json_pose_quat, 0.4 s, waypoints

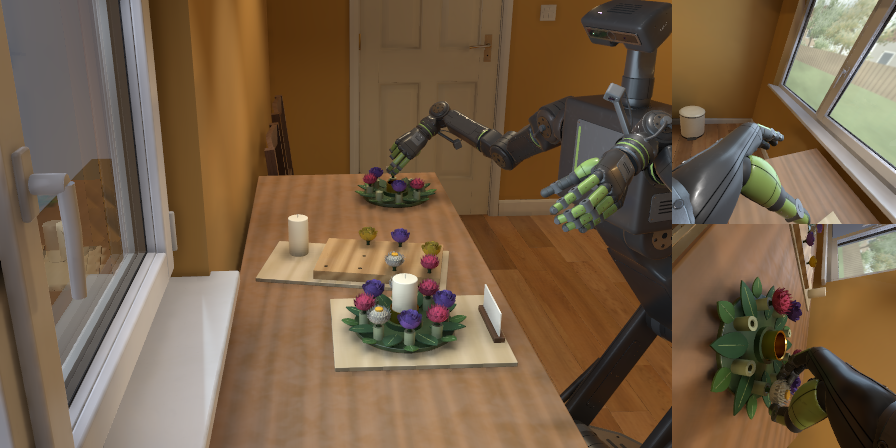R 236 -781 908, 45 -46 -76, 69 72 -2, 33, tips 15 23 124, 24 70 125, 6 72 125, -10 42 58, -22 41 52. L 440 329 1189, 78 -34 -53, -43 -90 -6, 96, tips 15 12 123, 21 -106 124, 4 -106 125, -13 -107 122, -28 -104 102. Base. Camera 1128 1278 1585, -30 -88 -36, -95 32 -1
{"right": {"position": [0.236, -0.781, 0.908], "rotation": [0.314, 0.345, 0.873, -0.138], "gripper": 0.033, "thumb": [0.015, 0.023, 0.124], "index": [0.024, 0.070, 0.125], "middle": [0.006, 0.072, 0.125], "ring": [-0.010, 0.042, 0.058], "little": [-0.022, 0.041, 0.052]}, "left": {"position": [0.440, 0.329, 1.189], "rotation": [0.080, 0.850, -0.210, 0.476], "gripper": 0.096, "thumb": [0.015, 0.012, 0.123], "index": [0.021, -0.106, 0.124], "middle": [0.004, -0.106, 0.125], "ring": [-0.013, -0.107, 0.122], "little": [-0.028, -0.104, 0.102]}, "base": [0.000, 0.000, 0.000]}

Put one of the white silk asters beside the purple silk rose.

{"right": {"position": [0.236, -0.781, 0.909], "gripper": 0.039, "thumb": [0.015, 0.019, 0.125], "index": [0.024, 0.074, 0.125], "middle": [0.006, 0.076, 0.125], "ring": [-0.010, 0.043, 0.058], "little": [-0.021, 0.041, 0.053]}}
